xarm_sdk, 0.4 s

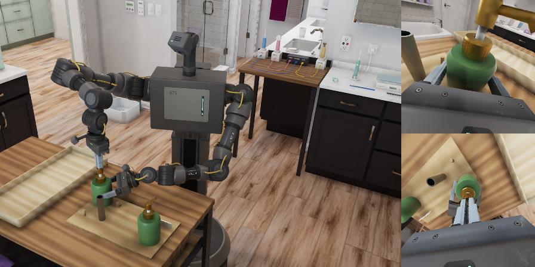R 508 -307 200, 0 0 -100, -70 -71 0, 6. L 510 -309 72, 31 -91 -26, -95 -32 0, 86. Base. Camera 1793 207 1078, -88 -7 -48, -10 99 4
right.set_servo_cartesian([507.9, -307.0, 199.9, 179.9, -0.2, -44.7])
right.set_gripper_position(43)
left.set_servo_cartesian([509.6, -308.6, 72.2, -179.5, -75.1, -71.8])
left.set_gripper_position(661)
base.move(0.0, 0.0, 0.0)

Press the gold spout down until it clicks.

right.set_servo_cartesian([508.8, -306.5, 189.1, 179.9, -0.2, -44.7])
right.set_gripper_position(60)
left.set_servo_cartesian([509.9, -308.6, 72.0, -179.5, -75.1, -71.7])
left.set_gripper_position(584)
